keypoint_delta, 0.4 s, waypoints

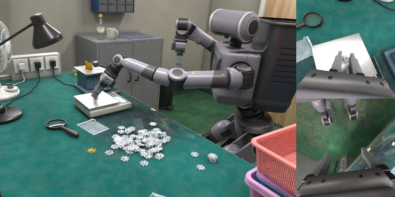R 183 340 1364, 0 100 0, -13 0 -99, 94. L -237 468 1196, -58 81 -8, -15 -2 99, 24. Camera 1300, 2 37 93, 100 -5 0

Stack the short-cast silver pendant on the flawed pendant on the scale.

R500500500 L500505500496500519502501480
